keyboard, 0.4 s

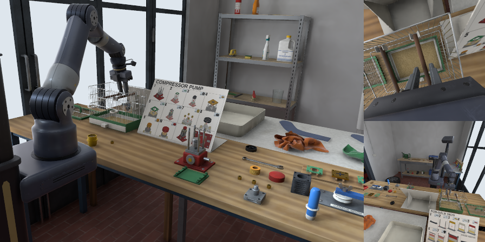R -288 352 1546, 12 98 17, 86 -1 -52, 26. Base. Camera 1362, 1 30 95, 100 -4 0

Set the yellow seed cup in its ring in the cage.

> a17 r52 s42 i1 e9 l1 z37
